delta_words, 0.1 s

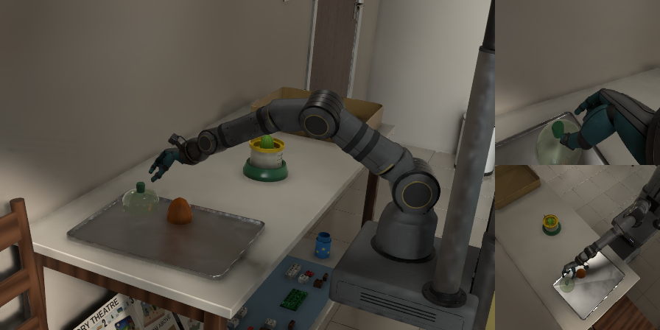R -212 680 1558, -66 73 -17, -25 0 97, 25, tips 12 13 105, 13 65 106, 5 36 62. Base. Camera 782, 2 38 92, 100 -6 0

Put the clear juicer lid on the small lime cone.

R left 5 down 6 near 2 close 1t500500500m500500500
